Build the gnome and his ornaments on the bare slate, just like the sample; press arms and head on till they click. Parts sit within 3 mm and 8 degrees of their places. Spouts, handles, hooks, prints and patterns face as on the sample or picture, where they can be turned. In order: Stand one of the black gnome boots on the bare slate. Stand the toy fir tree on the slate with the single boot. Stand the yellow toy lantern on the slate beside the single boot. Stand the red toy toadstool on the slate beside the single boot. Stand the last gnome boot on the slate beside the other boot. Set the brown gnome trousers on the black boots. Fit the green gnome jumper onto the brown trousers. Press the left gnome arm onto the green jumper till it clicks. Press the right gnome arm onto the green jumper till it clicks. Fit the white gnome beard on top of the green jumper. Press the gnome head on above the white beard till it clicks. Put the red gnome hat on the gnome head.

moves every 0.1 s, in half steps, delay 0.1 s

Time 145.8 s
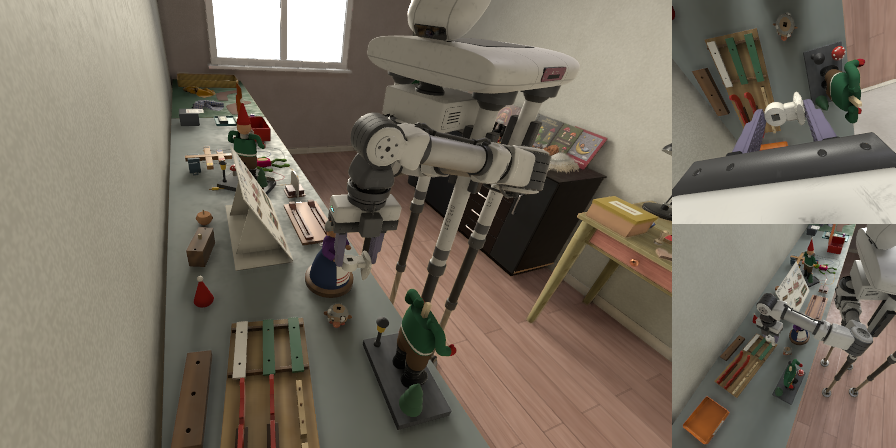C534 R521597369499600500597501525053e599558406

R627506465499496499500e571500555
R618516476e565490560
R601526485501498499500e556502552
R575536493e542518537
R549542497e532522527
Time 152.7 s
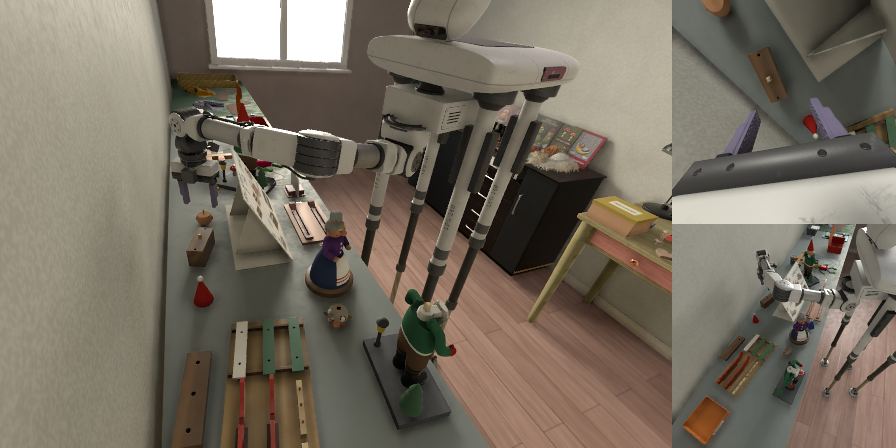C534 R415626455501600501599499490070e495563415

R448540612501508501500e431526578
R452542614500506503500
R459550612499506501500
R466556610500506500500
R475562597e459538577
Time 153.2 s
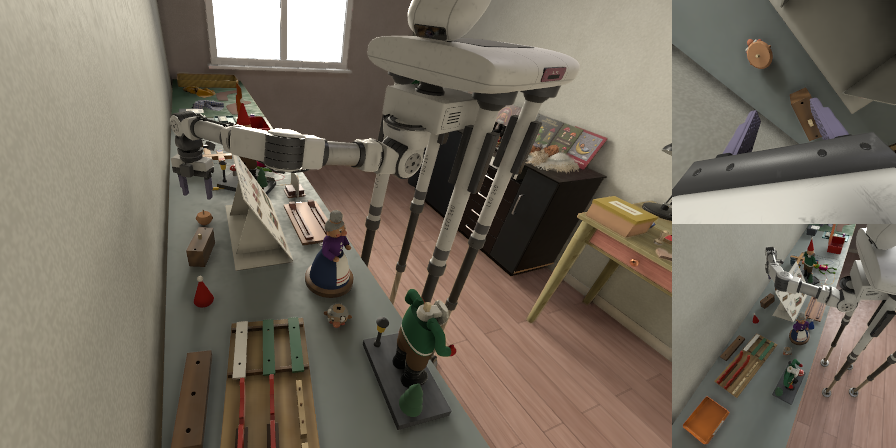C534 R401637486501600500599499483070e476572437

R485562578501502501500e471534561
R492558553e483528542
R497552533
R498538514
R500524506
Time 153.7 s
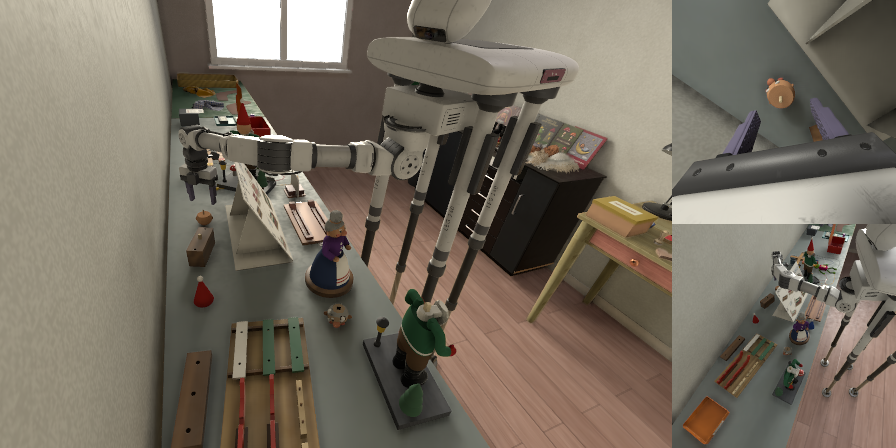C534 R396654505501600501598499481070e468581452

R501514501
hold
R499502499
hold
hold
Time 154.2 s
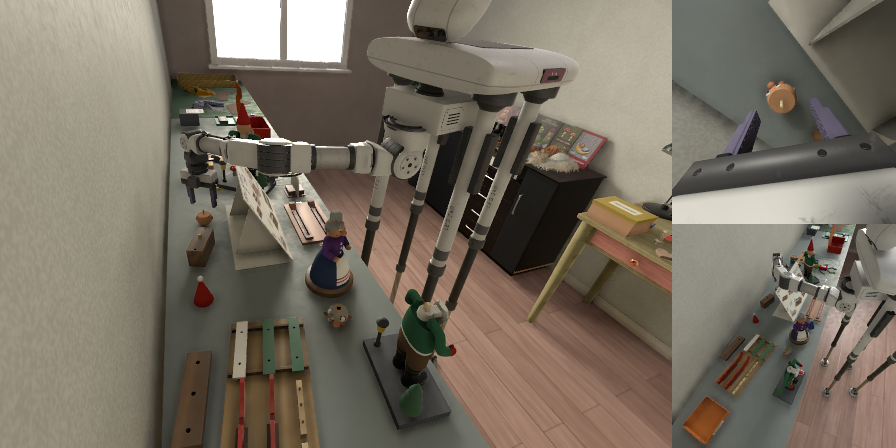C534 R396657505501600501598499481070e468583453

hold
R501500501e496484507
R501500501500502500500e496464513
Re498446520
R499498501e498446526
Re500448530
